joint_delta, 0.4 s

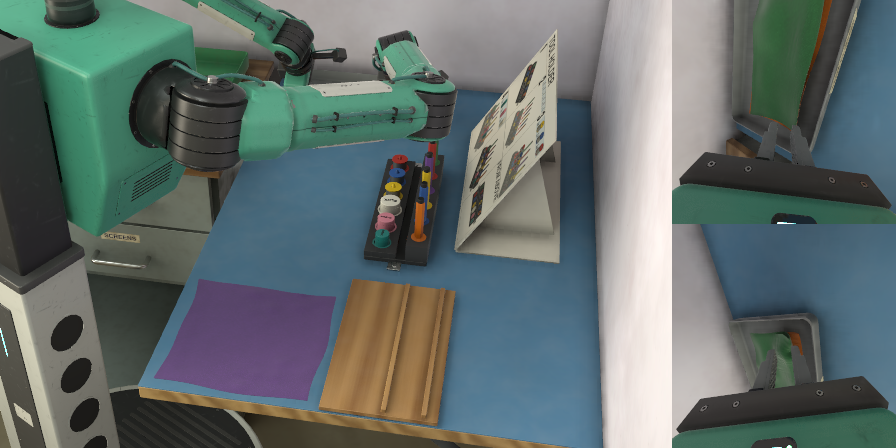R joints 76 22 -92 65 -112 47 -66, 810 -88 57, 47 24 -85, -75 -39 -53, 22. L joints 89 17 -115 84 57 -70 18, 712 101 59, 48 24 -85, -75 -39 -53, 20. Torso joints 643. Base. Camera -768 -1149 1158, 63 49 -60, 62 -79 0

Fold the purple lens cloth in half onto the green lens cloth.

R542532503574532592527510 L533527539554572464466512 B500500500
